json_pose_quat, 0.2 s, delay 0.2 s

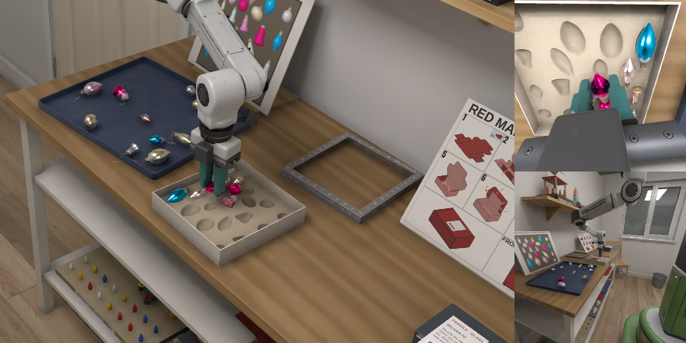R 593 -279 78, 0 0 -100, -19 98 0, 25. Base. Camera -292 -1285 1087, 57 57 -59, 75 -66 9
{"arm": {"position": [0.593, -0.279, 0.078], "rotation": [0.001, -0.095, 0.995, 0.000], "gripper": 0.025}, "base": [0.000, 0.000, 0.000]}

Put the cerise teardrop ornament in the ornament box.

{"arm": {"position": [0.593, -0.279, 0.038], "rotation": [0.001, -0.084, 0.997, 0.000], "gripper": 0.023}}
